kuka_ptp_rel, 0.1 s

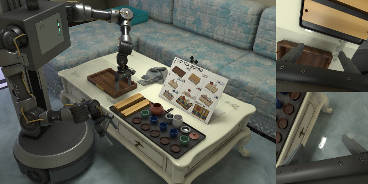R joints 19 16 -17 95 -60 -67 75, 559 -188 547, 47 14 -87, 13 -99 -9, 110. L joints 81 39 -122 108 -54 -19 -50, 430 287 547, 3 -1 -100, -43 -90 -1, 100. Torso joints 545. Base. Camera 1032 -1146 1505, -28 79 -54, 94 33 0

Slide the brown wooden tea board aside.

R: PTP_REL {A1 0.02, A2 -0.02, A3 0.04, A4 -0.02, A5 -0.07, A6 0.00, A7 0.03}
L: PTP_REL {A1 -0.24, A2 -0.80, A3 0.08, A4 -0.07, A5 -0.37, A6 0.10, A7 0.13}
